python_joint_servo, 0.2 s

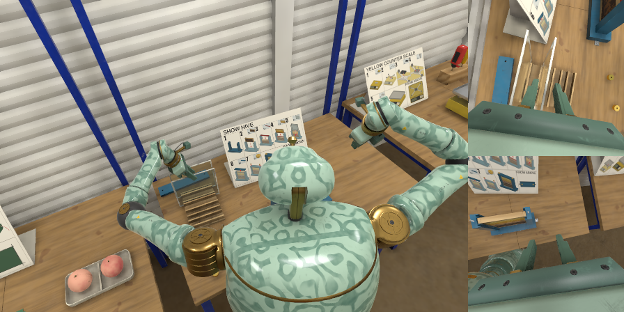R joints 121 68 -65 131 -137 144 -18, 387 -305 444, 44 -8 -90, 34 -91 25, 40. L joints 79 55 -65 79 -109 96 -86, 568 316 201, 10 -45 -89, -97 -24 1, 30. Torso joints 294. Base. Camera -314 132 1139, 72 -1 -70, -10 -99 -9
right.servo_j([2.104, 1.186, -1.133, 2.278, -2.392, 2.522, -0.323])
right.gripper.move(0.040)
left.servo_j([1.374, 0.965, -1.136, 1.376, -1.901, 1.683, -1.495])
left.gripper.move(0.030)
torso.move(0.294)
base.move(0.000, 0.000, 0.000)

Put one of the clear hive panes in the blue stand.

left.servo_j([1.369, 0.964, -1.136, 1.375, -1.901, 1.676, -1.494])
